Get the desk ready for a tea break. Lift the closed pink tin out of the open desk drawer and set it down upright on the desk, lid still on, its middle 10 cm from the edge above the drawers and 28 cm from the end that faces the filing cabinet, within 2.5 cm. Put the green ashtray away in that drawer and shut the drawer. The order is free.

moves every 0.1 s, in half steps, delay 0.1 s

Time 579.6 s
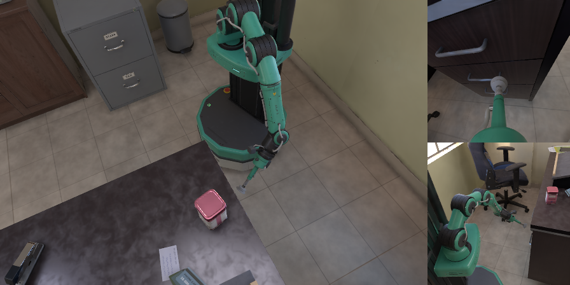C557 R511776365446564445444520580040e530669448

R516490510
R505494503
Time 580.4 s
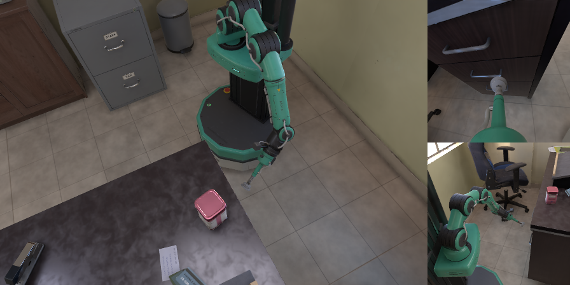C557 R513775366446564446444520580040e532668449

hold
hold
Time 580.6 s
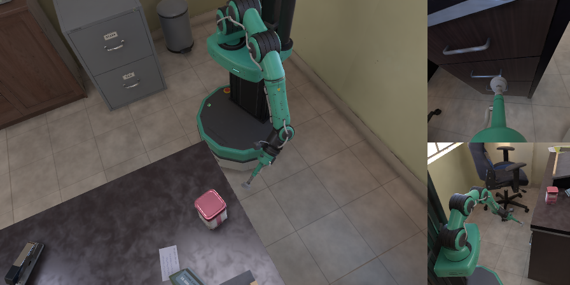C557 R514774366446564446444520580040e532667449

hold
hold
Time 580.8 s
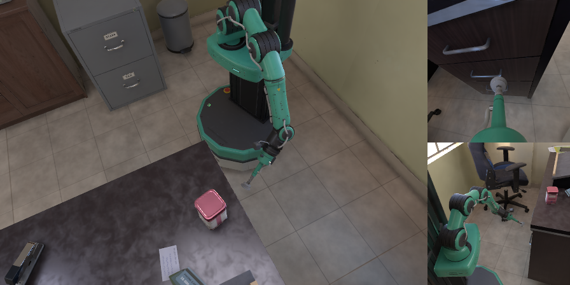C557 R513774366446564446444520580040e532667449

hold
hold
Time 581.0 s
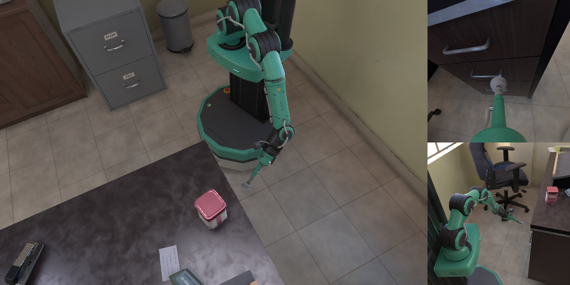C557 R513774366446564446444520580040e532667449

hold
hold
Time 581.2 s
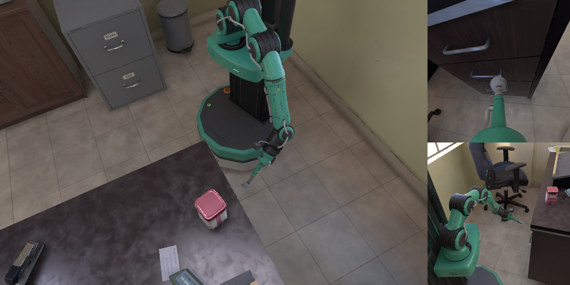C557 R513774366446564446444520580040e532667449

done
